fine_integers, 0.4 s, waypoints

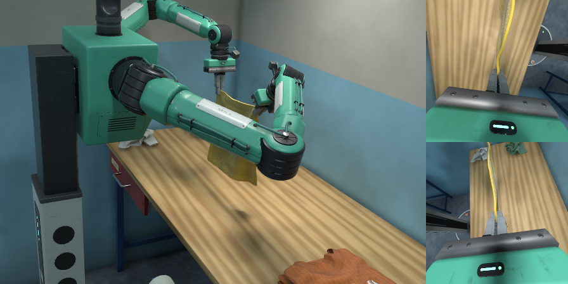R 510 -145 1200, -1 70 -71, 100 0 0, 3. L 510 122 1196, 0 -13 -99, -100 1 0, 3. Base. Camera -349 -1418 1696, 45 81 -37, 89 -46 6
50991,-14450,119986,-17630,-17671,-7159,304,51002,12244,119598,21447,-21587,1455,276,0,0,0

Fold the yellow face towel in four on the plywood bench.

51012,-14268,120023,-17737,-17729,-7097,457,51001,12244,119584,21415,-21593,1475,281,-11,12,10
